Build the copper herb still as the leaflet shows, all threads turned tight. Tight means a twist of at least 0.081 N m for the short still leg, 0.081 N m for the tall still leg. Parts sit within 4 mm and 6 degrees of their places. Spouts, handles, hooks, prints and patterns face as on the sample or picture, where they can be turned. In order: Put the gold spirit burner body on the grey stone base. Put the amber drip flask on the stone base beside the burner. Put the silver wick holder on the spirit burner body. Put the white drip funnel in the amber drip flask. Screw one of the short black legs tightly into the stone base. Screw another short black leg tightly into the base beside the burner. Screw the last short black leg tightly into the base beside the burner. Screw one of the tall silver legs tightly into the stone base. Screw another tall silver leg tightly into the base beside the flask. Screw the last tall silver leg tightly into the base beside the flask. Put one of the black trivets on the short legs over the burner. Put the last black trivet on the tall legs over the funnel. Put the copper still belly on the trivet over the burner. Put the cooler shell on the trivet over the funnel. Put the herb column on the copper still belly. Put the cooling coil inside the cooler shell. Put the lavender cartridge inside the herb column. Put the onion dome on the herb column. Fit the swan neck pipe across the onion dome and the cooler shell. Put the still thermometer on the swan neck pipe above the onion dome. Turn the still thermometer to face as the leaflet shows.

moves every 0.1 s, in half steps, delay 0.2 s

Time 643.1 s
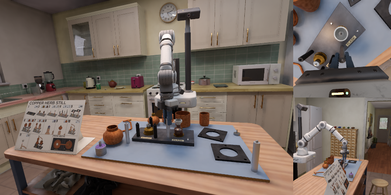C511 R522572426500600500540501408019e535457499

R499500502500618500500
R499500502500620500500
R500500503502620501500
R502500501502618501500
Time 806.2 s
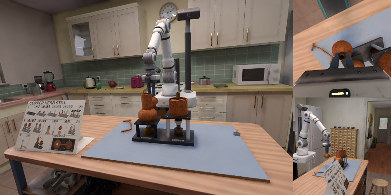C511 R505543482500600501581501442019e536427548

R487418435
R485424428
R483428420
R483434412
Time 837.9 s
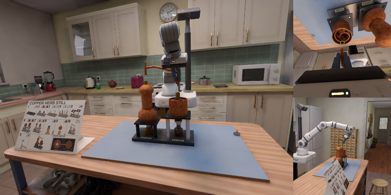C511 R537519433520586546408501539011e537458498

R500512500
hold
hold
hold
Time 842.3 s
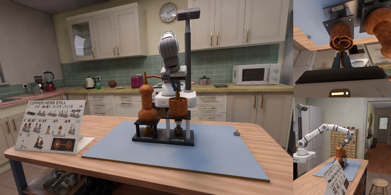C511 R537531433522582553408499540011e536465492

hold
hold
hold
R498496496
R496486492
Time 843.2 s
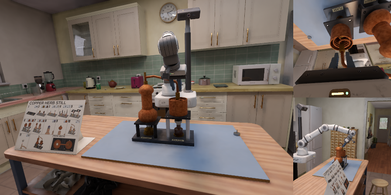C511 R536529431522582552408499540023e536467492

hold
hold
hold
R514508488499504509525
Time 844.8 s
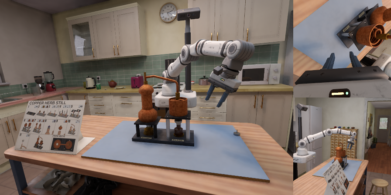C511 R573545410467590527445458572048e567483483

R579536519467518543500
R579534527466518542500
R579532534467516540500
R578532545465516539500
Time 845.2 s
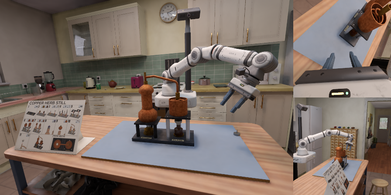C511 R589552412443581514468462587048e583487487

R576534551463514538500
R572538558463512535500
R566548556467510533500
R554562552472508526500
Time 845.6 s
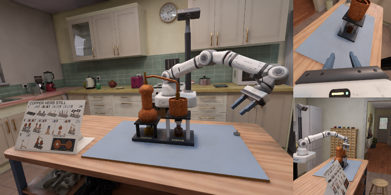C511 R605559421423564502485480597048e599492493

R542576544478506521500
R527584534485504514500
R518586523490502507500
R509572511495500504500
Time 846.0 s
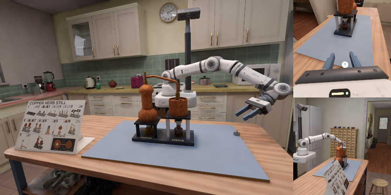C511 R616572431413549495492497600048e611502498

R504550505
R500524503
R499508502
hold
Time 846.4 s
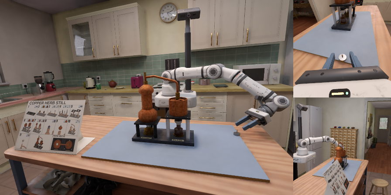C511 R618586434412546493492500600048e614514498

hold
hold
R493512500
R484526498
R480532498
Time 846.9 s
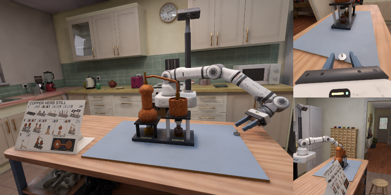C511 R618586434412547493492500600048e614515498

R482530497
R487522498
R491514499
hold
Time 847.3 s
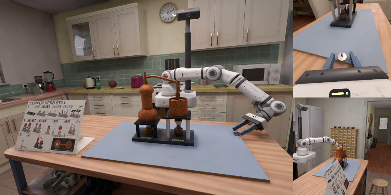C511 R614592433412546494493500600048e613517497

hold
hold
R502500501500500500479
hold
hold
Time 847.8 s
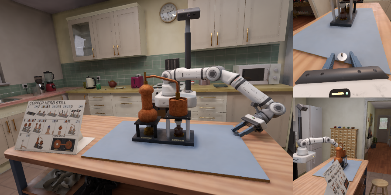C511 R613594433412546493492500600048e613518497

R500498500
hold
hold
R500500500500500500495
hold
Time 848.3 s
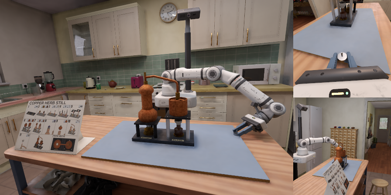C511 R613593433412546493492500600030e613518497

hold
R497478500497500500504
R493452503493502500500
R474426509480504501500
R450416519462506502500
R424412527440508502500
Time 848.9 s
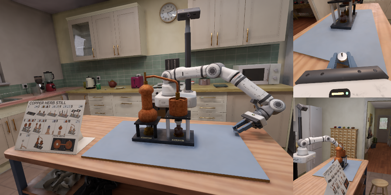C511 R612587433412546492493503600029e613513497

R408412533426510501500
R400414535420510500500
R398416531416508497500
R397416528416506494500
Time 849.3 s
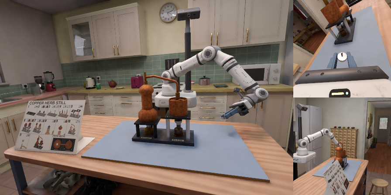C511 R596570439411539478498546589029e607485502

R398414523417504493500
R397414521416502490500
R397414518418500488500
R398414516418498488500
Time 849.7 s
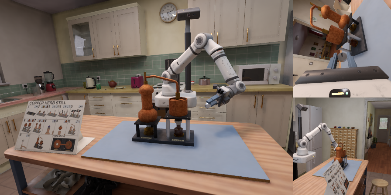C511 R575552444412525461504587548029e597464509

R398414513417496486500
R398414509418492484500
R398414506419488482500
R397414503421486481500
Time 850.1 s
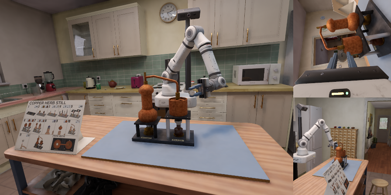C511 R554535447415508449514599493029e583450515

R398414502422482479500
R398412499422480479500
R396414498425478479500
R397414493425474479500
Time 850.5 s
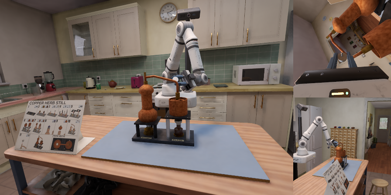C511 R533517448421489440531577445029e568441520

R396414491427470478500
R399414487429468479500
R403424488433466480500
R422460489446472484500
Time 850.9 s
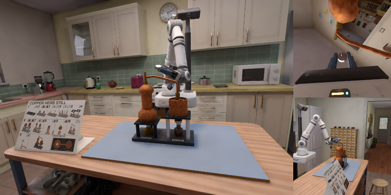C511 R512500446429468437553535423029e553436525

R445500491462478488500
R473526493480488493500
R490534498
R499526502
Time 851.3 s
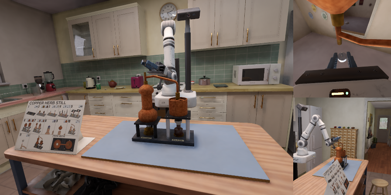C511 R497494444437454438569502428029e541437523

R500516500500500500500
hold
hold
hold
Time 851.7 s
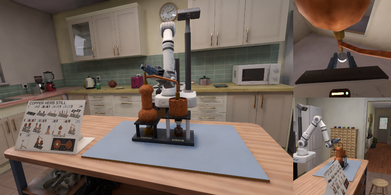C511 R497498444437453438570500428029e539441517

hold
R500500500
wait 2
R499504502501500498500
R499508502505500496500
R499508502
R500506500
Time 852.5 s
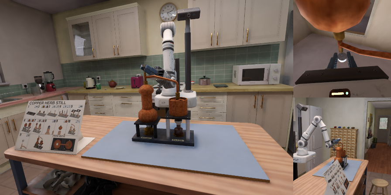C511 R497499444436454438570500428029e539441517

R500508500
R500508500
R500508500
R500506500
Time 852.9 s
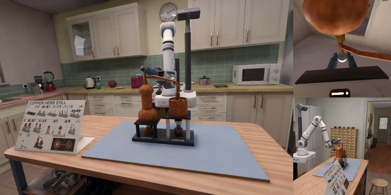C511 R496501444436456437570501428029e539441517

R500504500
hold
hold
hold
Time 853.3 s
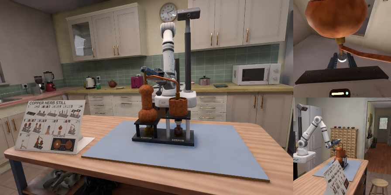C511 R497502444436456437570501428029e539442516

R500504500
R500508500
R500510500
R500508500
R500508500
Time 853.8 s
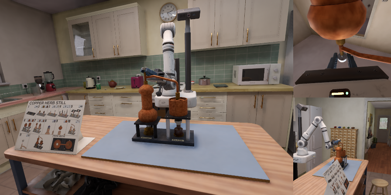C511 R497503444436456437570501428029e539442515

R500508500
R500508500
R500506500
R500504500
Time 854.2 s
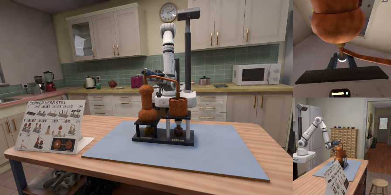C511 R497504444436456437570501428029e539443514

hold
R500502500
hold
R500500500
hold
hold
R500500500500500500514
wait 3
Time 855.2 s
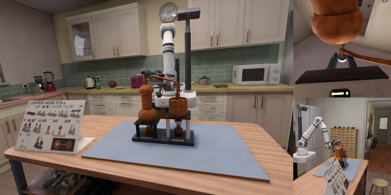C511 R497505444436456437570500428029e539444513

hold
hold
hold
hold
R505498503
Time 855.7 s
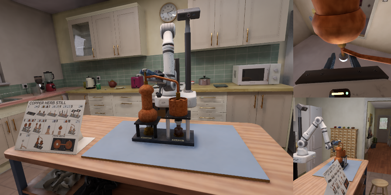C511 R496504444436456437570500428043e539444513

R513492509
R521482519
R528474527
R528472527
R522478521
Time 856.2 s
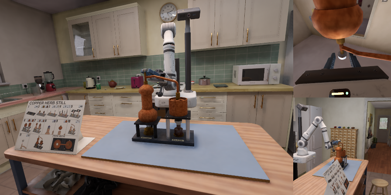C511 R498504445436456437570501428043e540442516

R514488512
R504494505
hold
hold
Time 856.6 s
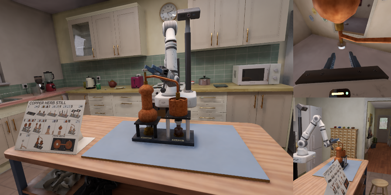C511 R503499450436456437570501429043e543438521

hold
R514508512500500500504
R524508525
R524472522
R512426511501500498500
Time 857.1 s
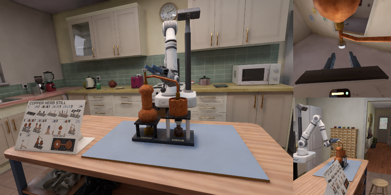C511 R504499451436456437570500428043e544438521

R501398506505500496500
R500394503507500493500
R500398497512500489500
R496406495515500486500
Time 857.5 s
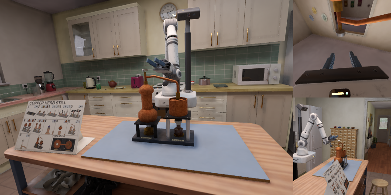C511 R507488454435458436570501428047e546431535

R494416498519500484500
R495426497520502482500
R495436494525502478500
R495446494527500475500
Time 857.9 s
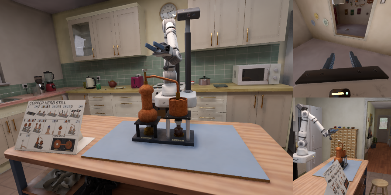C511 R506468454432470433570502428047e548424562

R493456495531500473500
R495464497534500470500
R495474494539498466500
R495482494540498464500
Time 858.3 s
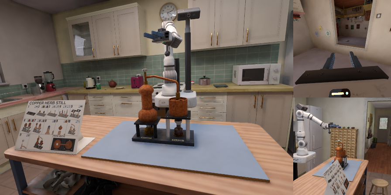C511 R505457453428495431569504428047e548423579

R496492495543498464500
R498500496544498462500
R498510496547498457500
R498518499552498454500
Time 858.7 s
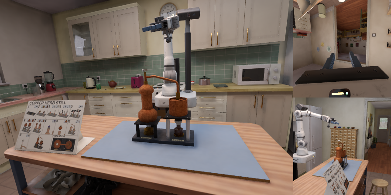C511 R503452452431531434571507430047e549424582

R501530498555494450500
R502538497556492449500
R501550496553490452500
R497560493551490455500
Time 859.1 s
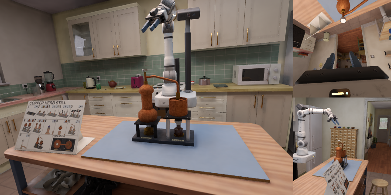C511 R503455452448571451574509434047e548423571

R493572493546488459500
R488580489540486464500
R483588486532484471500
R481594482526484477500
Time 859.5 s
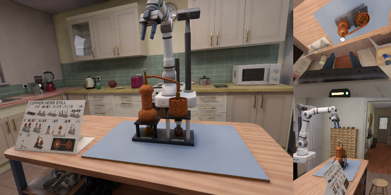C511 R502467450478595480581506442047e541426550

R483596483519484484500
R483596486512486489500
R489578492506492495500
R495558497502496497500
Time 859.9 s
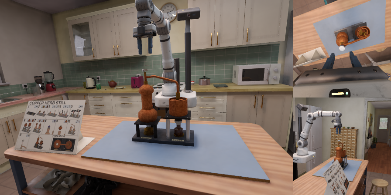C511 R499483447496600497587502451047e533432535

R498530499
R500510500
hold
hold
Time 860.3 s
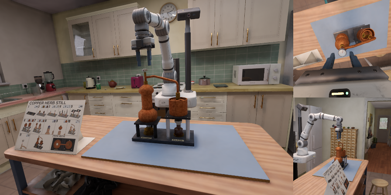C511 R497498446500600501590500456047e531434531

hold
R500510500
R500522500
R500526500
R500522500
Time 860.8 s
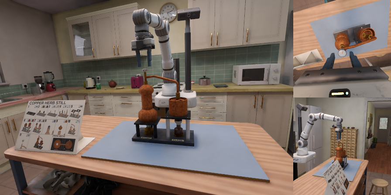C511 R497500446500600501590500456047e531434531

R502518501
R500512500
hold
hold
